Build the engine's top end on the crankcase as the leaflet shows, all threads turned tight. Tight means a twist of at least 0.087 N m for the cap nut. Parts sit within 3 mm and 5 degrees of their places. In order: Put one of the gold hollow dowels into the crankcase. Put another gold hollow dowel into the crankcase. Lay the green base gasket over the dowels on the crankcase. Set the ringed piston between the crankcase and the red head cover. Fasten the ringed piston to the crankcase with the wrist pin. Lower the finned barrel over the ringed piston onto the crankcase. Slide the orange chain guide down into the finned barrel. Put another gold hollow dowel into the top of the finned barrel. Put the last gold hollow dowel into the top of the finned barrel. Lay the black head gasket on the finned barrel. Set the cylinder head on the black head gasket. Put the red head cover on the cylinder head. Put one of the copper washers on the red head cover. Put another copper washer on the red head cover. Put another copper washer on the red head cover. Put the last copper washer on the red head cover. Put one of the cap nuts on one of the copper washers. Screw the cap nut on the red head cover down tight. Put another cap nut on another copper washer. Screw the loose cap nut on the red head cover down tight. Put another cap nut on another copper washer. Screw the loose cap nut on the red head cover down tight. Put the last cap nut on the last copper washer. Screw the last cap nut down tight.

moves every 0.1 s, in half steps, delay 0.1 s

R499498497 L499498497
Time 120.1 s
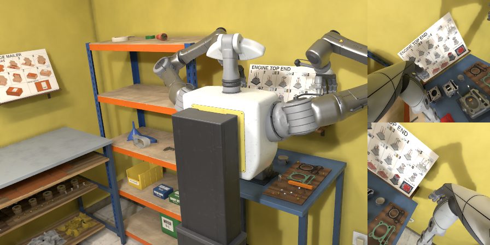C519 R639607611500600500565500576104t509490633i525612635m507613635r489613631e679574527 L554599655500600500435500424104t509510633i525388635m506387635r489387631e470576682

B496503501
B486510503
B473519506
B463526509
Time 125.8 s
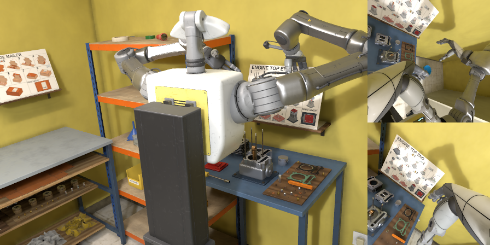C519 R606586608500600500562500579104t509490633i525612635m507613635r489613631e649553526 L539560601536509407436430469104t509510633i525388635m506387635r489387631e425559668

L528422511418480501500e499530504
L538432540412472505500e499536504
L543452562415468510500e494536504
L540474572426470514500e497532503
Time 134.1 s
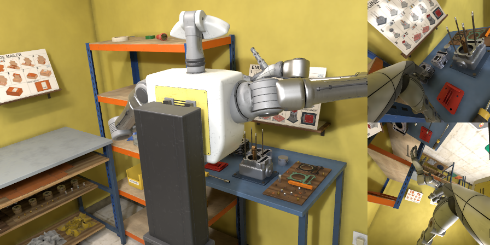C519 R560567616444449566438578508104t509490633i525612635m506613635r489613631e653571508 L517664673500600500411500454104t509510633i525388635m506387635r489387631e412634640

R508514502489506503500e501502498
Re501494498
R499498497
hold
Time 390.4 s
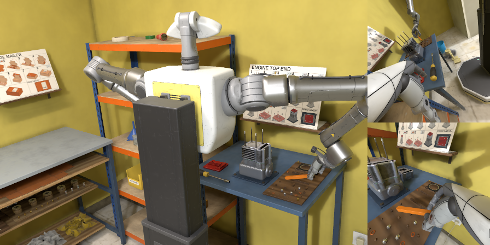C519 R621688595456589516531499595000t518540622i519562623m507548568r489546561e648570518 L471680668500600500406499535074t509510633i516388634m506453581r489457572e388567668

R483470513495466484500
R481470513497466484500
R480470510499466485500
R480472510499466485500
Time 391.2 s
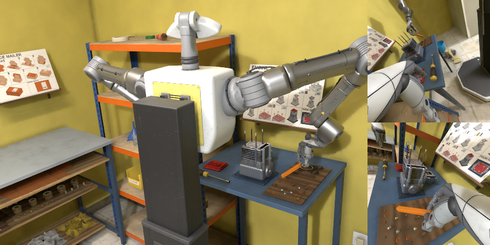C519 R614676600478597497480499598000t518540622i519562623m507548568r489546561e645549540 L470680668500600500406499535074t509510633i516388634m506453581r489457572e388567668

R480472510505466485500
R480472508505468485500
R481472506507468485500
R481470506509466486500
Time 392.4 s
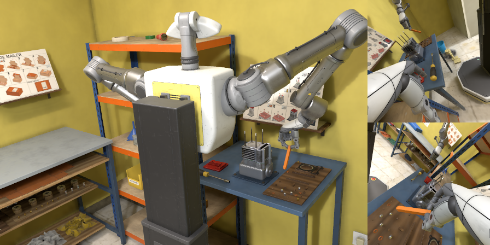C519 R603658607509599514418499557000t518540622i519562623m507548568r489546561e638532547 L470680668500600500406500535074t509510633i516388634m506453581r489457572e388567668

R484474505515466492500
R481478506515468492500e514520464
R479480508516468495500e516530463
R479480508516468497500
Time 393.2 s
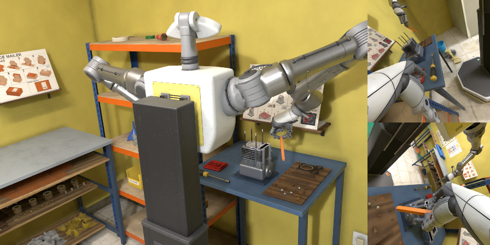C519 R594649612504591541400500509000t518540622i519562623m507548568r489546561e644545532 L470680668500600500406500535074t509510633i516388634m506453581r489457572e388567668

R477488513516468501500
R477486513518468504500e510538503
R477486513518466504500
R477486512517466506500
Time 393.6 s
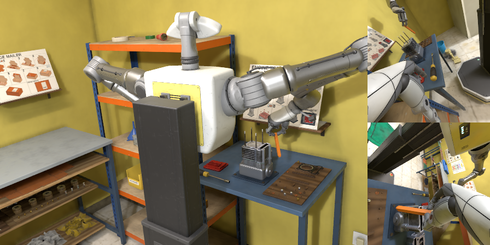C519 R589646616491585552401500483000t518540622i519562623m507548568r489546561e646553531 L470680668500600500406500535074t509510633i516388634m506453581r489457572e388567668

R477488512515468505500
R479488514515468507500
R479486514515466507500
R480486515516466507500e503530528
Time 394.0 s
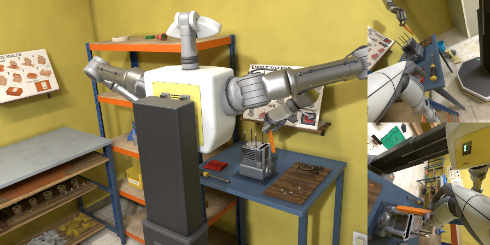C519 R583643620474578557409499459000t518540622i519562623m507548568r489546561e648561534 L470680668500600500406500535074t509510633i516388634m506453581r489457572e388567668

R480488515516468509500
R479488514513468511500e503546530
R480488515513468511500e503560530
R480488515513468511500e501560530
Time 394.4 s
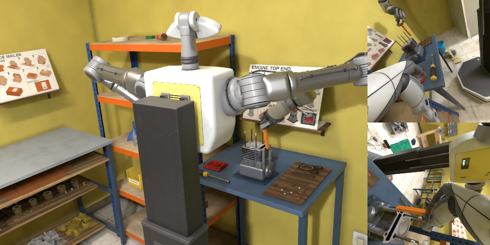C519 R579640623457570557420499440000t518540622i519562623m507548568r489546561e648567539 L470680668500600500406500535074t509510633i516388634m506453581r489457572e388567668

R484490511510474508500e500554525
R489494509507484504500e498540518
R492496504503490503500e498528514
R496498499501496503500
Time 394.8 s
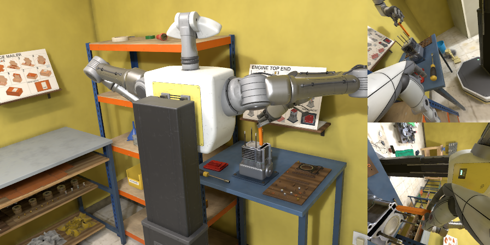C519 R574638626442563551434500425000t518540622i519562623m507548568r489546561e648579544 L470680668500600500406500535074t509510633i516388634m506453581r489457572e388566668

R499498497e501514498
R499498497502500501500e499522497
hold
hold
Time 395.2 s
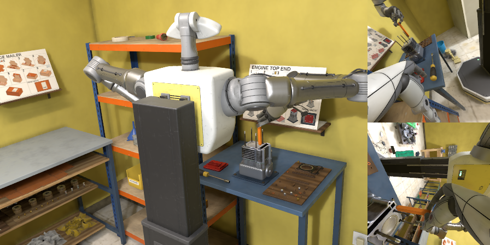C519 R574637626440562551435500424000t518540622i519562623m507548568r489546561e648582543 L470680668500600500406500535074t509510633i516388634m506453581r489457572e388566668

R501500496
hold
Rt500509497m500501500r500501499
Rt500509497
Rt500509497
R501498496t500509497
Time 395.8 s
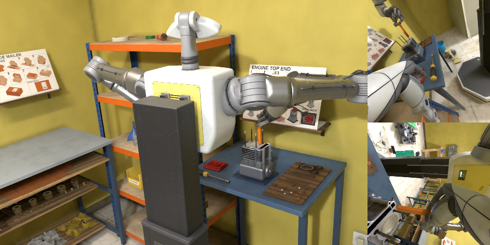C519 R574637626440562551435501424000t518540622i519562623m507549568r489547560e648582543 L470680668500600500406500535074t509510633i516388634m506453581r489457572e388566668

Rt500509497
Rt500509497
Rt500509497
Rt500509497
R499500496t500509497
R501502496497498501500t500509497
R501502498495498503500t500509497
R501504498495498503500t500509497
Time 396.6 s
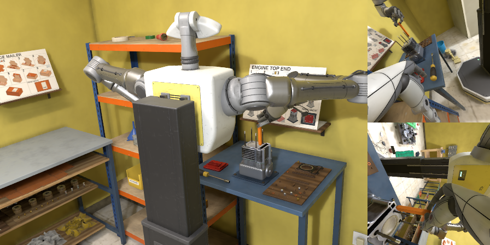C519 R574638626439562550436499423000t518540622i519562623m507549568r489547560e648583544 L470680668500600500406500535074t509510633i516388634m506453581r489457572e388566668

R503504499497498503500t500509497
R501504498497498503500t500509497
R501506498t500509497e499518504
R501508498498500499500t500509497e498526499
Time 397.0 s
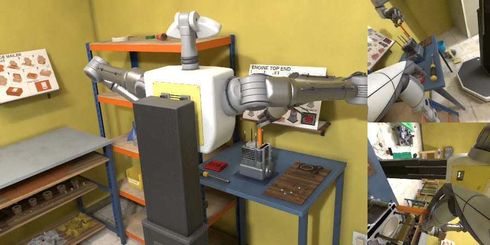C519 R574639626437562547437495423000t518540622i519562623m507549568r489547560e648585545 L470680668500600500406500535074t509510633i516388634m506453581r489457572e388567668

R501510496t500509497e496528501
R501512498t500509497e497518501
R499514497t500509497
R499512497t500509497
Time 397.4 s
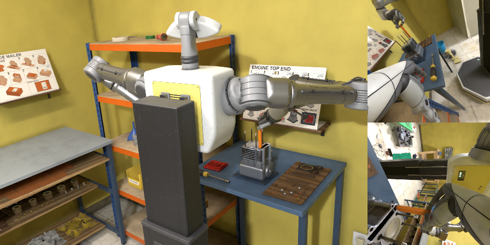C519 R575642626438563547437495423000t518540622i519562623m507549568r489547560e647589545 L470680668500600500406500535074t509510633i516388634m506453581r489457572e388567668

R501512496t500509497
R501514496t500509497
R501512498t501509497i501492496
R499510497t501510497
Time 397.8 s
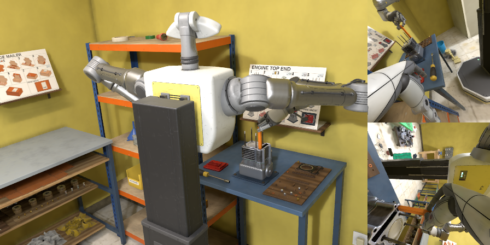C519 R575644626438563547437495423000t518540622i519561623m507549568r489547560e647591545 L470680668500600500406500535074t509510633i516388634m506453581r489457572e388567668

R499506496t501509497
R499504496
hold
hold
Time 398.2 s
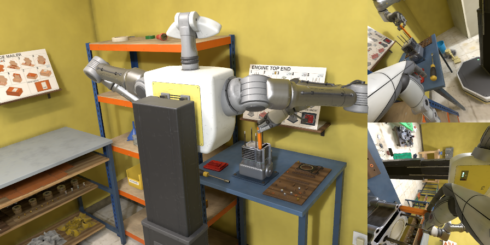C519 R575645626438563547437495423000t518540622i519561623m507549568r489547560e647591545 L470680668500600500406500535074t509510633i516388634m506453581r489457572e388567668

R499496496
R499492496
R501492498501504503500t501508497i502492497
Rt500505498i501495498
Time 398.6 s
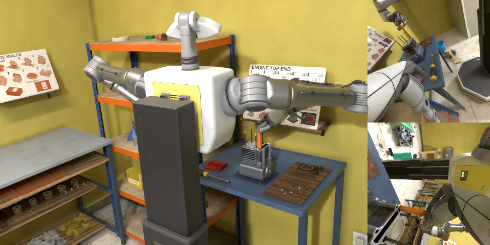C519 R575644626438562547436495423000t518540623i519561623m507549568r489547560e647591544 L470680668500600500406500535074t509510633i516388634m506453581r489457572e388566668

R499496496502504501500t500504498i500496498r500499501
R499496496502504501500i500496498m500499501r500499502
R501498496502504501500t500505498m500499502
R501498496502504501500
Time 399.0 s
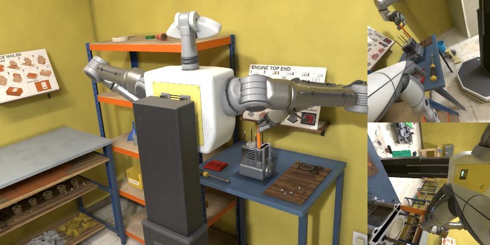C519 R575644626439561550434495425000t518540623i519561624m507548568r489546561e647591542 L470680668500600500406500535074t509510633i516388634m506453581r489457572e388566668

R499498496499504502500
R499498496499504502500
R499498496502504501500
R499498496502504501500
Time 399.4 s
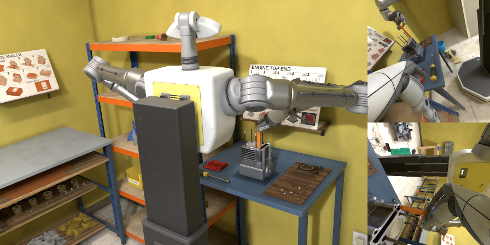C519 R575644626440561552432495427000t518540623i519561624m507548570r489546562e647591541 L470680668500600500406500535074t509510633i516388634m506453581r489457572e388566668

R499498496502504501500
R501498496502504501500
R501500496502504501500
R501500496501504503500
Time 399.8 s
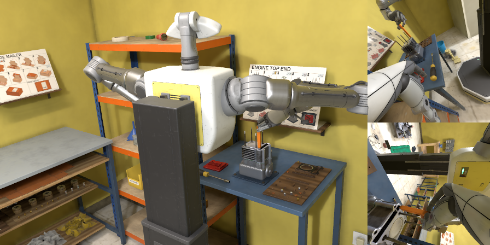C519 R575644626441560554429495429000t518540623i519561624m507548570r489546562e648591539 L470680668500600500406500535074t509510633i516388634m506453581r489457572e388566668

R499498496499504502500e501496496
R499496496500504500500e501494496
R499498497502504501500e501496496
R499498497502504501500e501498496
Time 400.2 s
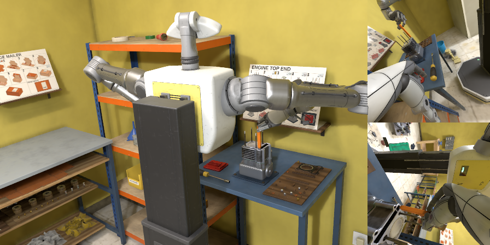C519 R575644626443559556427495432000t518540623i519561624m507548570r489546562e648590538 L470680668500600500406500535074t509510633i516388634m506453581r489457572e388567668

R501498496
hold
hold
hold
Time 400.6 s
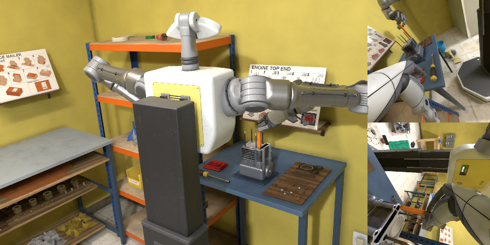C519 R575644626443559557426495432000t518540623i519561624m507548570r489546562e648590537 L470680668500600500406500535074t509510633i516388634m506453581r489457572e388566668

hold
R499500497500502500500
R499500497502502501500
R499500496503502499500
R499500496503502499500
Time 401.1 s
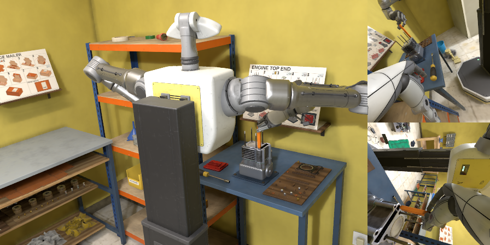C519 R575644626444559559425496433000t518540623i519561624m507548570r489546562e648590536 L470680668500600500406500535074t509510633i516388634m506453581r489457572e388566668

R499502496502502501500
R499502497502502501500
R499500497502502501500
R499500496502502501500
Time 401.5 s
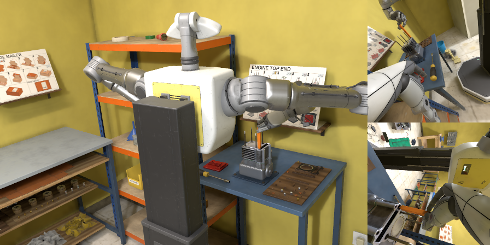C519 R575644626445558560424496435000t518540623i519561624m507548570r489546562e648591535 L470680668500600500406500535074t509510633i516388634m506453581r489457572e388566668

R499502496
R499502497501502498500
R499500497
hold
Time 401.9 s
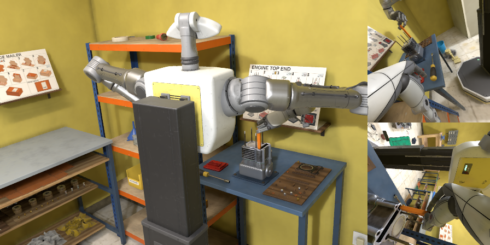C519 R575645626446558561424497435000t518540623i519561624m507548570r489546562e648591535 L470680668500600500406500535074t509510633i516388634m506453581r489457572e388567668

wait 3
R499500496502502501500
hold
R499498497500502500500
R501498498500502500500
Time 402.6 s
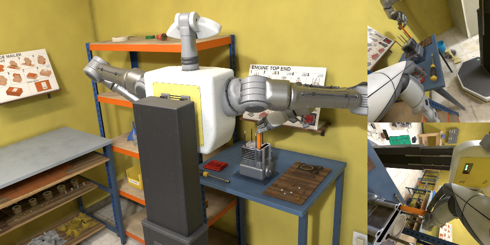C519 R575645626447557562423497436000t518540623i519561624m507548570r489546562e648591534 L470680668500600500406500535074t509510633i516388634m506453581r489457572e388567668

R501500498500502500500
R499500497500502500500
R499498497500502500500
R499498497500502500500
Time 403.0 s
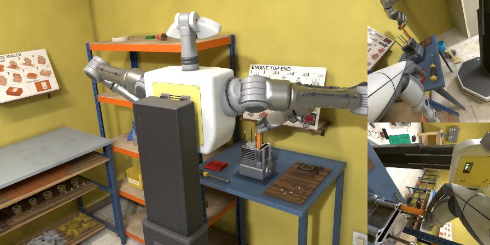C519 R575645626448558563422497437000t518540623i519561624m507548570r489546562e648591533 L470680668500600500406500535074t509510633i516388634m506453581r489457572e388567668

R499500497500502500500
R501504496
R501506496
R501506498
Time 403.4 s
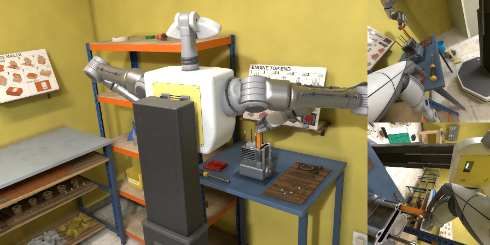C519 R575646626448558563421497438000t518540623i519561624m507548570r489546562e648591533 L470680668500600500406500535074t509510633i516388634m506453581r489457572e388567668

R499506497
R499506497
R499504497
R499504496
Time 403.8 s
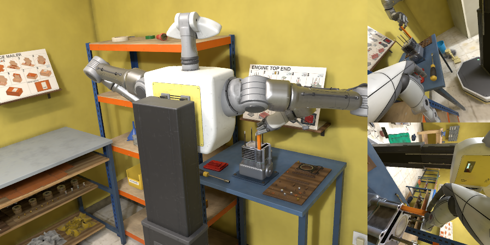C519 R575647626448558563421497438000t518540623i519561624m507548570r489546562e648592533 L470680668500600500406500535074t509510633i516388634m506453581r489457572e388567668

hold
hold
R501500498
hold
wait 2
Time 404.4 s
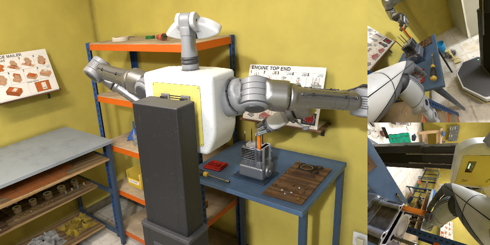C519 R575648626448558563421497438000t518540623i519561624m507548570r489546562e648592533 L470680668500600500406500535074t509510633i516388634m506453581r489457572e388567668

R499508496
R500516494
R502522494
R501524496e499508504
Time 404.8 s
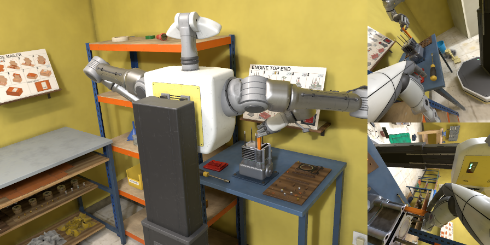C519 R575651625448558563421497438000t518540623i519561624m507548570r489546562e647595533 L470680668500600500406500535074t509510633i516388634m506453581r489457572e388567668

R501526498
R501526498
R499528496
R499528496
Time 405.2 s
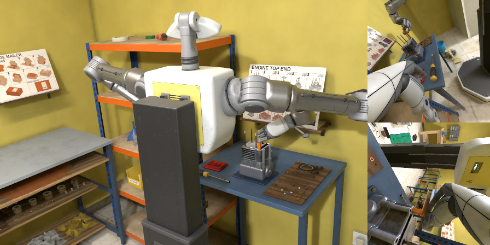C519 R575658625448558563421497438000t518540623i519561624m507548570r489546562e647598534 L470680668500600500406500535074t509510633i516388634m506453581r489457572e388567668

R501522498
R501518498
R499516497
R499514497
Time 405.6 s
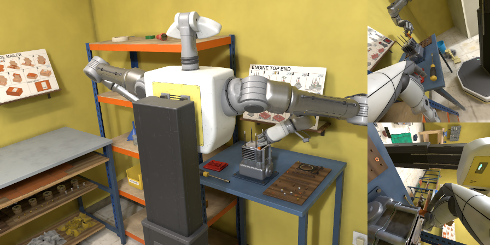C519 R575662625448558563421497438000t518540623i519561624m507548570r489546562e646601534 L470680668500600500406500535074t509510633i516388634m506453581r489457572e388567668

R501512498
R501510496t500504499i501497499r500500501
R499506496t500501500i500499500r500500501
Rt500499500i500501500r500500499
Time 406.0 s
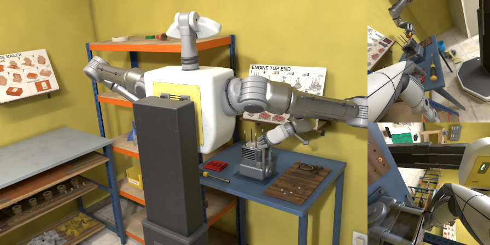C519 R575665625448558563421497438000t518540623i519561624m507548570r489546562e645602534 L470680668500600500406500535074t509510633i516388634m506453581r489457572e388567668

Rr500500499
Rt500499500i500501500
Rt500498500i500502500
Rt499496500i499504500
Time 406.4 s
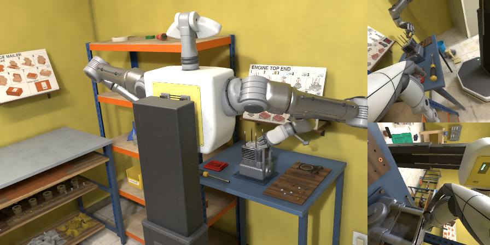C519 R575665625448558563421497438000t518539623i519562624m507548570r489546561e645602534 L470680668500600500406500535074t509510633i516388634m506453581r489457572e388567668

Rt499495500i499505500m500499503r500499503
Rm500499506r500499506
Rm500500507r500498507
Rm500500503r500499506
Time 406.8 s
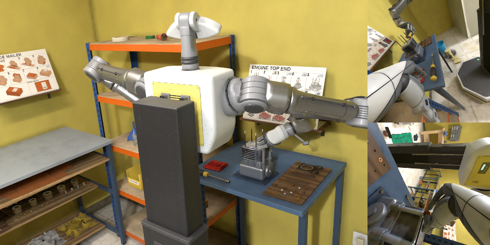C519 R575665625448558563421497438007t517534623i518567624m507547575r489545567e645602534 L470680668500600500406500535074t509510633i516388634m506453581r489457572e388567668

R505494491m500500502r500499504e503490497
R511488485m500500502
R512482483
R512480483m500500502r500500501
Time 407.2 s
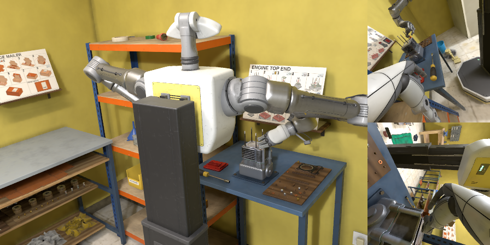C519 R577663623449558563421497438008t517534623i518568624m507547578r489544571e646600532 L470680668500600500406500535074t509510633i516388634m506453581r489457572e388567668

R515474480m500500502
R516468478m500500502
R513470481
R511478487
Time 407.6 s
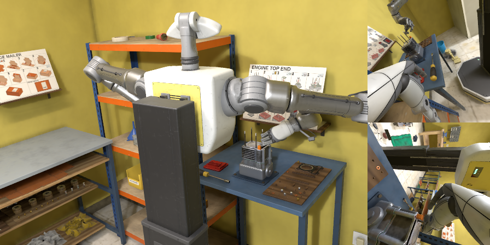C519 R580657619449558564421498439007t517534623i518568624m507547580r489544571e647595527 L470680668500600500406500535074t509510633i516388634m506453581r489457572e388567668

R505486491
hold
R501496496
hold
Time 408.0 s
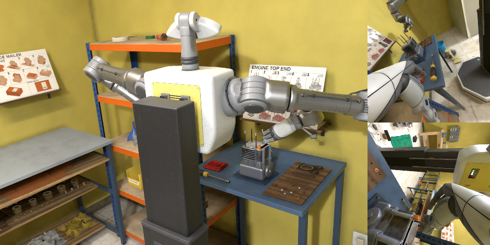C519 R581655618448558563421497438007t517534623i518568624m507547580r489544571e647594526 L470680668500600500406500535074t509510633i516388634m506453581r489457572e388567668

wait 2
Ri500502501
Rt498492506i498511508
Rt495477512i497527512
Rt493463510i498534509
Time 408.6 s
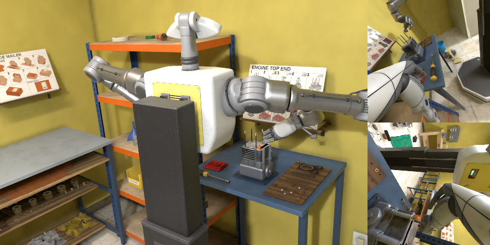C519 R581655618448558563421497438015t516530626i517575629m507547580r489544571e647594525 L470680668500600500406500535074t509510633i516388634m506453581r489457572e388567668

Rt494466504i500529503
hold
Ri501509499
Rt499496499
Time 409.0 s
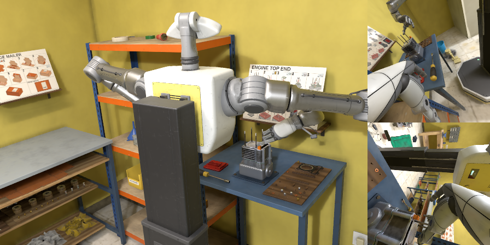C519 R581655618448558563421497438069t509493634i516609635m507547580r489544571e647594525 L470680668500600500406500535074t509510633i516388634m506453581r489457572e388567668

hold
R501502496498504499500t501505501i500496501e501492503
R503504490496508499500t502509501i500493501
R506508483491514495500t502512500i500490500
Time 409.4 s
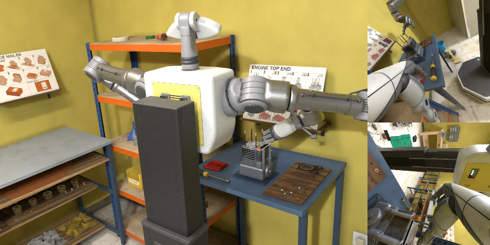C519 R581655618450558564420497440067t509494634i516607636m507547580r489544571e647593525 L470680668500600500406500535074t509510633i516388634m506453581r489457572e388567668

R510516476486522491500t502510500i500494499
R511520472484526491500t502509500
R512520470482528490500t502509500i500496499
R514520471482528490500t502511500i500493500
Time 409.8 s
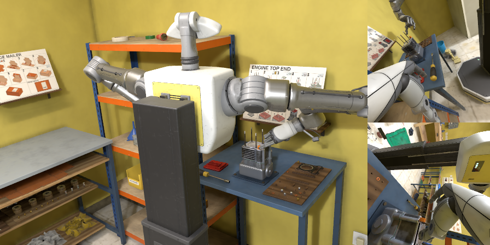C519 R584659614462567564412496452051t511505634i517599636m507547580r489544571e647589520 L470680668500600500406500535074t509510633i516388634m506453581r489457572e388567668

R514522471482528492500t502510500i500490500
R513522473479528493500t502510500i500489500e502468488
R513520473479528493500t502509500i500489500e501470492
R513520473481528494500t501508500i499489500
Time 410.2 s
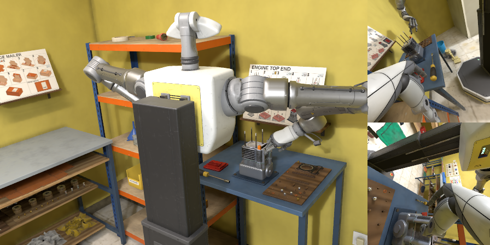C519 R588665607482579559403496476032t513519634i517587635m507547580r489544571e647581515 L470680668500600500406500535074t509510633i516388634m506453581r489457572e388567668

R513522473480528496500t501507500i500489500
R513522473480528498500t501506500i500489500
R512520475480528498500t501507500i500494500
R512520475479528500500t500502500i500494500
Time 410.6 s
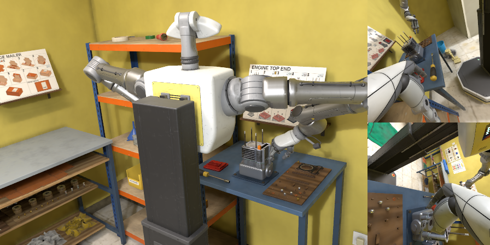C519 R592671601496588548400497497017t515527634i516573636m507547580r489544571e647579513 L470680668500600500406500535074t509510633i516388634m506453581r489457572e388567668

R515522473479528500500t500503500
R515524473480528502500t500501500i500497499
R515522473480530502500t501506499i501493498m500500499r500500499
R517522474480528504500t500501500i499500500m499500500r500499500
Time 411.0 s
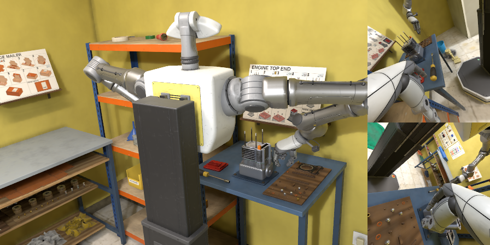C519 R595676596504594533402497519011t515531634i517569635m507547580r489544571e646580509 L470680668500600500406500535074t509510633i516388634m506453581r489457572e388567668

R517522474480528504500t500502500i500498500r500499500
R516524476481528506500t500506499i501494499m500500498r500500498
R516524476481528506500t499500500i500501500m500500501r500501500
R519522475481528506500i499503501
